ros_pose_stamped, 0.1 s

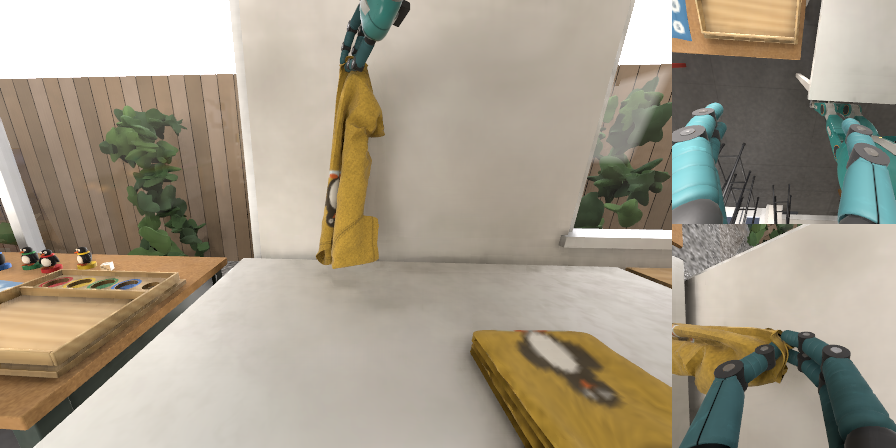R 749 6 503, 84 40 -36, 40 0 92, 0, tips 0 -7 146, 12 5 147, -12 5 147. L 322 466 381, 0 0 -100, 0 -100 0, 126, tips 0 75 145, 12 -74 147, -12 -74 147. Base. Head 3 15. Camera 201 5 305, 96 5 -26, 5 -100 0
right_pose: {position: {x: 0.7493, y: 0.0060, z: 0.5033}, orientation: {x: 0.497, y: 0.659, z: 0.501, w: 0.260}}
right_gripper: {position: 0.0000}
right_thumb: {thumb_x: 0.0000, thumb_y: -0.0071, thumb_z: 0.1455}
right_index: {index_x: 0.0115, index_y: 0.0051, index_z: 0.1466}
right_middle: {middle_x: -0.0115, middle_y: 0.0045, middle_z: 0.1466}
left_pose: {position: {x: 0.3217, y: 0.4656, z: 0.3815}, orientation: {x: -1.000, y: 0.001, z: 0.000, w: 0.000}}
left_gripper: {position: 0.1261}
left_thumb: {thumb_x: 0.0000, thumb_y: 0.0751, thumb_z: 0.1454}
left_index: {index_x: 0.0115, index_y: -0.0741, index_z: 0.1465}
left_middle: {middle_x: -0.0115, middle_y: -0.0741, middle_z: 0.1465}
base: {forward: 0.0000, left: 0.0000, turn_left: 0.000}
head: {pan: 0.054, tilt: 0.261}

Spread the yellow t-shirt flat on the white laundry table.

right_pose: {position: {x: 0.7436, y: 0.0031, z: 0.4907}, orientation: {x: 0.456, y: 0.701, z: 0.503, w: 0.218}}
right_thumb: {thumb_x: 0.0000, thumb_y: 0.0187, thumb_z: 0.1305}
right_index: {index_x: 0.0115, index_y: -0.0149, index_z: 0.1356}
right_middle: {middle_x: -0.0115, middle_y: -0.0157, middle_z: 0.1357}
left_pose: {position: {x: 0.3214, y: 0.4659, z: 0.3814}, orientation: {x: -1.000, y: 0.001, z: 0.000, w: 0.001}}
base: {forward: 0.0001, left: -0.0001, turn_left: 0.000}
